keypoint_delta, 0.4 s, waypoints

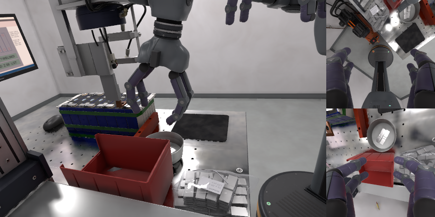R -45 211 450, -27 96 4, 89 26 -38, 70, tips 22 -45 174, 22 44 174, -22 45 174, -22 -45 174. L 214 24 440, 0 100 0, -43 0 90, 151, tips 22 88 176, 22 -88 176, -22 -88 176, -22 88 176. Camera 415, -6 42 91, 99 13 0

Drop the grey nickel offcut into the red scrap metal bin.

R500500499502501500503500500t500500500i500500500m500500500r500500500 L500500500499500500499500500
